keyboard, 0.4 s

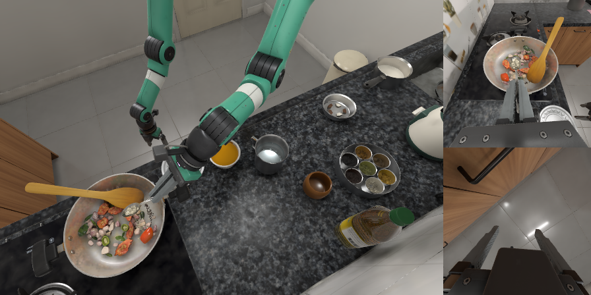R -346 897 515, -2 100 -3, -96 -1 29, 80. L -187 519 160, -67 65 -36, -51 -5 86, 6. Base. Camera 1595, -5 87 49, 100 5 0

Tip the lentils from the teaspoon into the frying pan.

L> a32 f9 w6 i22 q22 j12 x6
